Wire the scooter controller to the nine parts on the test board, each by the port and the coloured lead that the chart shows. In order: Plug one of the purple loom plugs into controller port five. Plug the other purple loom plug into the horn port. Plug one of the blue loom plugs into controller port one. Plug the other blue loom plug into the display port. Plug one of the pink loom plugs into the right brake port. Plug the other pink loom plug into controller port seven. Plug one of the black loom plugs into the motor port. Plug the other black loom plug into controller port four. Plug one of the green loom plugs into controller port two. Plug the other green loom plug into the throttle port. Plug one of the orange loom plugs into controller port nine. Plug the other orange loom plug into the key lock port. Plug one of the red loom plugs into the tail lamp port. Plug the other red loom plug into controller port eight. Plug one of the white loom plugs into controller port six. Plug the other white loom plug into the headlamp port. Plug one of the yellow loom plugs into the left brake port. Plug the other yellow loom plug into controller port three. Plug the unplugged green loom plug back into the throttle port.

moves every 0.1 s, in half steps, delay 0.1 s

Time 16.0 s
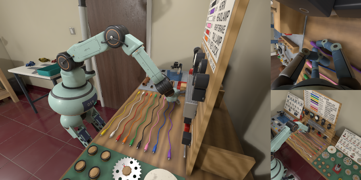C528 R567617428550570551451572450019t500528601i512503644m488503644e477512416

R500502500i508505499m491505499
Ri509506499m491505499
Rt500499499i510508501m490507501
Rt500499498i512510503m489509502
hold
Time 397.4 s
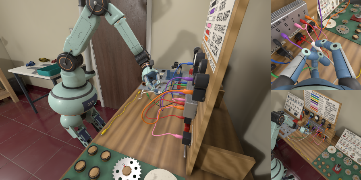C528 R527573381526545415412548498018t500528600i511500642m488501643e456476438

R582500464499482510500
R562500472
R545500479
R523500488
hold
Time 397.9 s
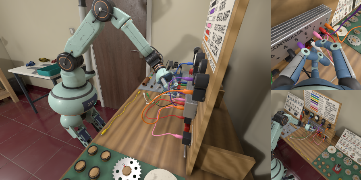C528 R545573374531546417409541488018t500528600i511500643m488501643e463483433

hold
hold
hold
hold
R508500497
R516498495500502500500
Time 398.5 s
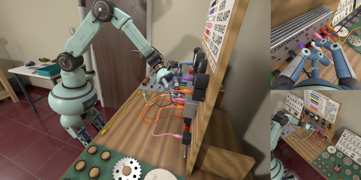C528 R545573373532546417410541488018t500528600i511500643m488501643e463483433

R518500495
R514502495
R510502495
R508500497
R508498497
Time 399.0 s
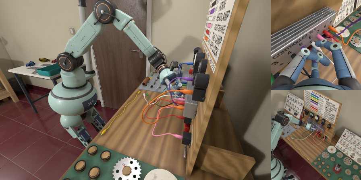C528 R548573372531546417410541489018t500528600i511500643m488502643e465485433

R508500497
R508500497
R508498497
R508498497
R508500497
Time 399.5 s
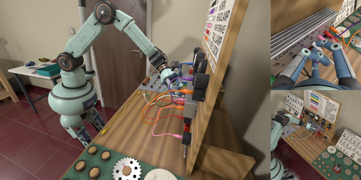C528 R549573372531546417410541489018t500528600i511502643m489503643e466486433

hold
hold
hold
hold
hold
